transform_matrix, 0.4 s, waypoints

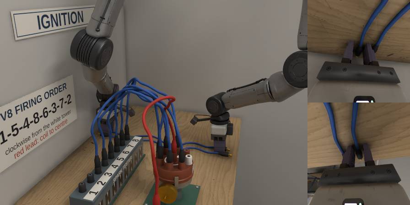R 143 -30 14, -1 -9 -100, 100 -9 0, 25. L 180 441 14, 1 9 -100, -100 7 0, 28. Base. Camera -857 -17 560, 91 22 -35, 24 -97 0
right matrix: 0.087 0.996 -0.005 0.143 0.992 -0.087 -0.087 -0.030 -0.087 0.002 -0.996 0.014; gripper: 0.025
left matrix: -0.074 -0.997 0.008 0.180 -0.993 0.074 0.092 0.441 -0.092 -0.001 -0.996 0.014; gripper: 0.028
base: 0.000 0.000 0.000

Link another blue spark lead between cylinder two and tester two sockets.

right matrix: 0.087 0.996 -0.005 0.143 0.992 -0.087 -0.086 -0.030 -0.086 0.003 -0.996 0.015; gripper: 0.000
left matrix: -0.073 -0.997 0.008 0.180 -0.993 0.073 0.092 0.441 -0.092 -0.002 -0.996 0.014; gripper: 0.000
